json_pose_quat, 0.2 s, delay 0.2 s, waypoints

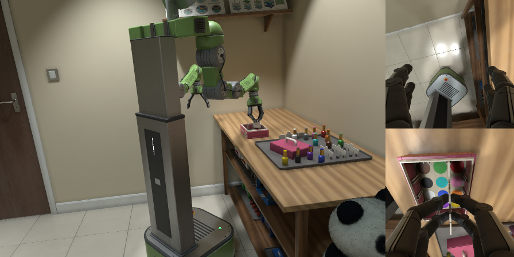R 531 -127 89, -15 -21 -97, 79 -61 1, 0, tips 19 -6 146, 18 7 146, -18 7 146, -18 -6 146. L 474 343 146, 0 0 -100, 62 -79 0, 126, tips 18 74 147, 18 -74 147, -18 -74 147, -18 74 147. Base. Camera -961 -1215 581, 63 72 -27, 74 -67 -8
{"right": {"position": [0.531, -0.127, 0.089], "rotation": [0.063, 0.890, 0.437, -0.115], "gripper": 0.000, "thumb": [0.019, -0.006, 0.146], "index": [0.018, 0.007, 0.146], "middle": [-0.018, 0.007, 0.146], "ring": [-0.018, -0.006, 0.146]}, "left": {"position": [0.474, 0.343, 0.146], "rotation": [0.000, 0.945, 0.328, 0.000], "gripper": 0.126, "thumb": [0.018, 0.074, 0.147], "index": [0.018, -0.074, 0.147], "middle": [-0.018, -0.074, 0.147], "ring": [-0.018, 0.074, 0.147]}, "base": [0.000, 0.000, 0.000]}

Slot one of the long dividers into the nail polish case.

{"right": {"position": [0.529, -0.129, 0.099], "rotation": [0.034, 0.896, 0.439, -0.062], "thumb": [0.018, 0.004, 0.141], "index": [0.018, -0.008, 0.138], "middle": [-0.018, -0.008, 0.138], "ring": [-0.018, 0.008, 0.139]}, "left": {"position": [0.474, 0.342, 0.146], "rotation": [0.000, 0.945, 0.328, 0.001]}, "base": [0.000, 0.000, 0.001]}
